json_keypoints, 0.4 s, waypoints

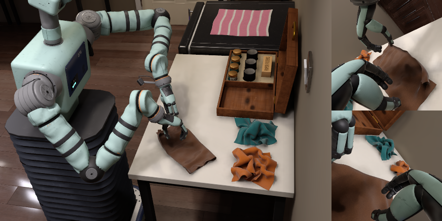R 476 -103 88, 1 0 -100, 99 15 1, 33, tips 12 16 105, 18 62 106, 3 62 105. L 430 23 85, 0 0 -100, -65 76 0, 26, tips 12 -20 105, 18 -59 106, 3 -59 106. Base. Camera 770 -1158 1087, -22 75 -62, 97 21 -10
{"right": {"points": [474.9, -103.7, 207.7, 449.4, -107.4, 87.5, 501.7, -99.3, 87.8], "thumb": [12.4, 16.3, 104.7], "index": [17.9, 61.8, 105.7], "middle": [3.3, 62.0, 105.3]}, "left": {"points": [430.3, 23.6, 205.2, 414.9, 41.1, 85.2, 445.0, 5.7, 85.2], "thumb": [12.3, -19.8, 104.8], "index": [18.0, -59.0, 105.5], "middle": [3.2, -58.6, 105.5]}, "base": [0.0, 0.0, 0.000]}

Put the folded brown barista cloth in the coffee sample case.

{"right": {"points": [433.8, -49.6, 201.3, 408.4, -45.4, 81.2, 460.5, -54.1, 81.5], "thumb": [12.4, 17.6, 104.7], "index": [17.9, 60.7, 105.7], "middle": [3.3, 61.0, 105.3]}, "left": {"points": [445.1, 42.2, 199.0, 439.2, 64.9, 79.1, 448.9, 19.7, 79.0], "thumb": [12.4, -19.5, 104.9], "index": [18.0, -59.1, 105.5], "middle": [3.2, -58.7, 105.5]}, "base": [0.0, -0.2, 0.000]}
